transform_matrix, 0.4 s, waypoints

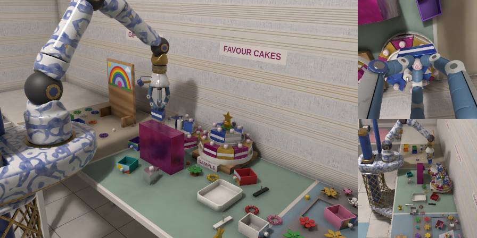R 517 -29 959, -2 1 -100, 64 77 0, 12, tips 0 -14 146, 12 7 146, -12 7 146. Base. Camera -321 -969 1391, 67 65 -36, 70 -71 2
matrix: -0.770 0.638 -0.020 0.517 0.638 0.770 0.012 -0.029 0.023 -0.004 -1.000 0.959; gripper: 0.012; thumb: 0.000 -0.014 0.146; index: 0.012 0.007 0.146; middle: -0.012 0.007 0.146
base: 0.000 0.000 0.000

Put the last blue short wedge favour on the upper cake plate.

matrix: -0.788 0.615 -0.010 0.552 0.615 0.788 0.002 -0.073 0.009 -0.005 -1.000 0.949; gripper: 0.000; thumb: 0.000 -0.005 0.142; index: 0.001 0.000 0.140; middle: -0.002 0.001 0.140
